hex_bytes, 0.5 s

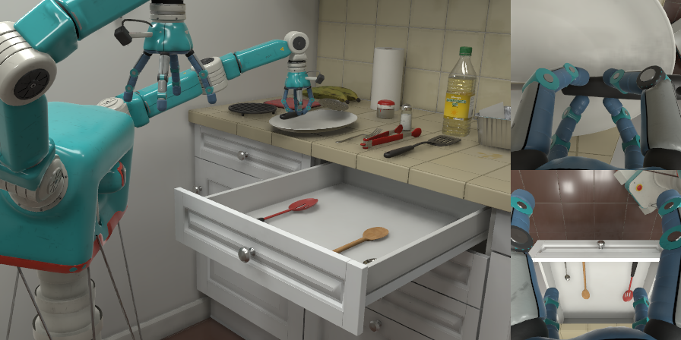R -145 180 1006, 0 100 0, 4 0 100, 126, tips 0 -73 123, 72 0 123, 0 72 123, -72 0 123. L 142 369 1836, 7 100 -1, 7 -1 -100, 24, tips 0 18 121, 18 0 122, 0 -19 122, -20 0 121. Camera 1347, 0 30 96, 100 -2 0

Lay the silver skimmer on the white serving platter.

8008008008008008000008008008008008008008008008008008008008027F7875800800800EDF800800800800800800800800800800800800
